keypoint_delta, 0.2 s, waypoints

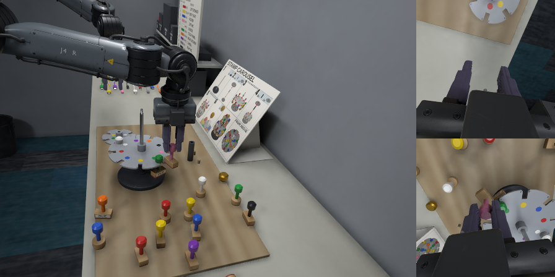R -50 366 618, 0 100 0, -96 0 -28, 21. L -316 367 1012, 0 100 0, -92 0 -39, 42. Base. Camera 537, 5 48 88, 99 -11 0

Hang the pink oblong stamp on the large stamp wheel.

R519499534481500486518500513 L500500500 B500500500
